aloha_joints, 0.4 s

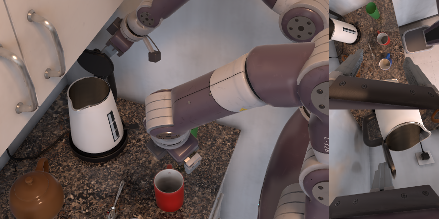R joints 3 35 6 95 -2 3 2, 639 -218 1219, 65 -3 -76, 5 100 0, 0. L joints -2 -5 5 133 36 44 40, 334 85 1295, 13 -42 -90, -87 39 -30, 94. Torso joints 914. Camera 114 626 2020, 27 -63 -72, -93 -37 -3
[-0.041, -0.087, 0.083, 2.318, 0.629, 0.771, 0.690, 1.00, 0.048, 0.615, 0.107, 1.663, -0.043, 0.050, 0.037, 0.00, 0.914]

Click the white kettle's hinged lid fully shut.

[-0.041, -0.083, 0.083, 2.314, 0.629, 0.771, 0.690, 1.00, -0.056, 0.657, 0.123, 1.627, 0.080, 0.065, -0.086, 0.00, 0.914]
